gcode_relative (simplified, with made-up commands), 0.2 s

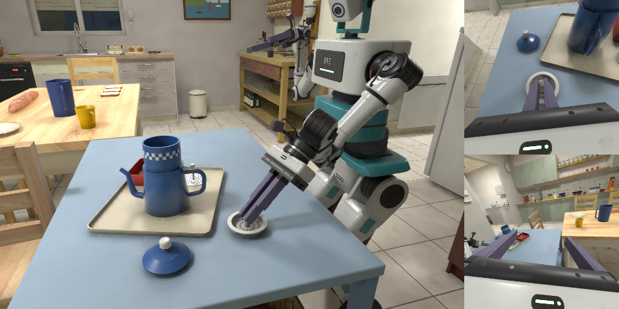R 287 -349 1202, 91 38 -19, 32 -90 -31, 128. L 544 452 870, 67 13 -73, 20 -98 0, 11. Camera 690 1012 1254, -18 -91 -38, -98 20 0

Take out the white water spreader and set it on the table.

T2 G91 G1 X-0.2 Y0.1 Z-1.1 A0.0 B0.0 C0.0 S0.0
